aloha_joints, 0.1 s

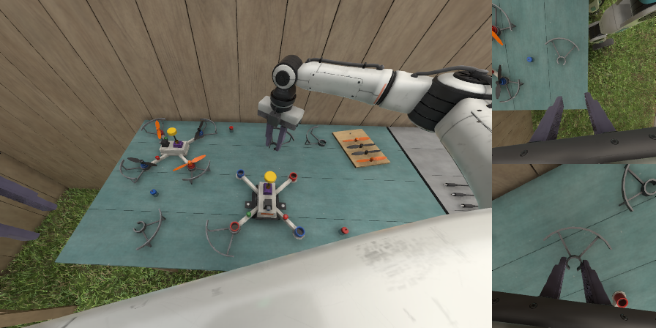R joints 84 38 -90 84 84 -85 95, 529 -213 67, 1 0 -100, -75 -67 -1, 32. L joints 88 81 -71 126 100 -104 -52, 331 350 200, 0 0 -100, -99 14 0, 45. Torso joints 354. Base. Camera 142 -17 515, 58 -14 -80, -23 -97 0
[1.535, 1.420, -1.237, 2.201, 1.747, -1.817, -0.908, 0.35, 1.459, 0.660, -1.569, 1.473, 1.475, -1.490, 1.660, 0.25, 0.354, 0.000, 0.000, 0.000]

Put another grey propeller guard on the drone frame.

[1.528, 1.423, -1.242, 2.206, 1.739, -1.808, -0.909, 0.35, 1.462, 0.814, -1.552, 1.751, 1.487, -1.527, 1.877, 0.17, 0.358, 0.000, 0.000, 0.000]
